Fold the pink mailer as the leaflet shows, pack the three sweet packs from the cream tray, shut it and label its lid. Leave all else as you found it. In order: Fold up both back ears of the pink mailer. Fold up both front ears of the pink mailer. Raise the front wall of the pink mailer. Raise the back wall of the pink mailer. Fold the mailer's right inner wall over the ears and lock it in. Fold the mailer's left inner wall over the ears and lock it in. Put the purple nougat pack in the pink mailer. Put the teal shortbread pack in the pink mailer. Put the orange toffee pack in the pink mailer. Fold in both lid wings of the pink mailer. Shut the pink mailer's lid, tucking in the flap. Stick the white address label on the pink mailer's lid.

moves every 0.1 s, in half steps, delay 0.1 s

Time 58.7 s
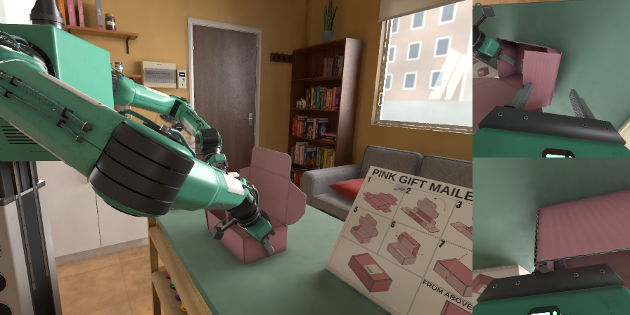C512 R527600426545585527449500586009e473517332 L491579480527584454457554573078e431507584

hold
hold
L507508484498500498503
L516516471494500496507
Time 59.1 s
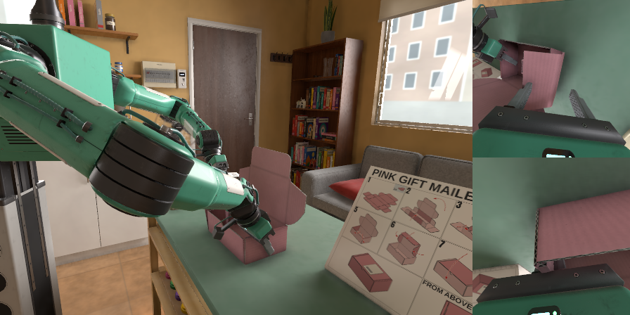C512 R527600426545585527449500586009e473517332 L491579479528584453458555572078e431508583

L518520467492500495500
L518522467494500498488e524518477
L518522467e530516474
L518522467502500500483e532518470
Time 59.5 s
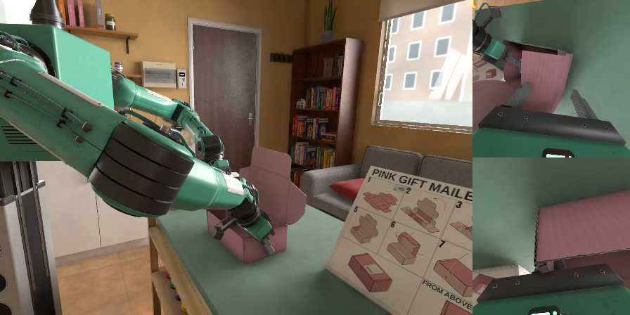C512 R527600426545585527449500586009e473517332 L495583473530580449459560569086e435512580

L516524471512500507500
L514524477523500514497
L509526487537496512500
L504530496546492507490
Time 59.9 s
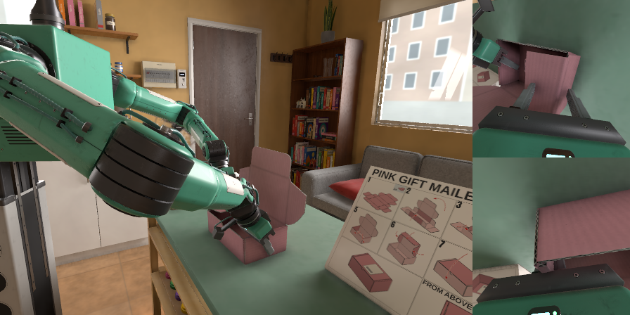C512 R527600426545585527449500586009e473518332 L498588467526586455457552574066e444515571

L502532502546490499500e556498438
L502532504542492495490
L499530510539494492488
L499530508537494490490
